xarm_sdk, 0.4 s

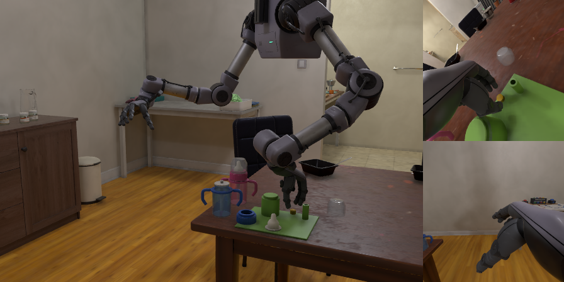R 559 -87 233, -17 72 -68, 76 53 37, 96, tips 15 -12 123, 26 105 124, 5 106 125, -16 106 122, -40 102 103. L 113 385 42, 0 0 -100, 89 46 0, 32, tips 15 -23 124, 23 -70 125, 5 -70 125, -11 -40 66, -27 -38 60. Base. Camera 611 1514 475, -20 -96 -19, -98 20 0
right.set_servo_cartesian([559.0, -87.4, 232.6, 151.2, -39.4, 144.0])
right.set_gripper_position(850)
right.move_thumb(15.1, -12.1, 123.1)
right.move_index(25.9, 105.5, 124.4)
right.move_middle(5.0, 106.4, 125.3)
right.move_ring(-16.1, 106.2, 121.7)
right.move_little(-39.7, 102.0, 103.2)
left.set_servo_cartesian([113.5, 385.1, 42.4, -179.8, 0.0, 117.4])
left.set_gripper_position(280)
left.move_thumb(15.1, -23.4, 124.4)
left.move_index(22.5, -70.0, 125.3)
left.move_middle(5.0, -70.2, 125.0)
left.move_ring(-11.3, -39.9, 65.9)
left.move_little(-27.1, -37.7, 59.8)
base.move(0.0, 0.0, 0.0)

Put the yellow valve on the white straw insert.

right.set_servo_cartesian([558.9, -87.7, 232.6, 151.3, -39.4, 144.0])
right.move_thumb(15.0, -12.0, 123.1)
right.move_index(25.9, 105.4, 124.4)
right.move_ring(-16.1, 106.2, 121.8)
left.set_servo_cartesian([113.0, 384.4, 23.9, -180.4, 0.1, 117.4])
left.set_gripper_position(202)
left.move_thumb(15.1, -28.4, 124.4)
left.move_index(22.5, -65.0, 125.3)
left.move_middle(5.0, -66.1, 125.0)
left.move_ring(-11.3, -39.9, 66.0)
left.move_little(-27.1, -37.7, 59.9)
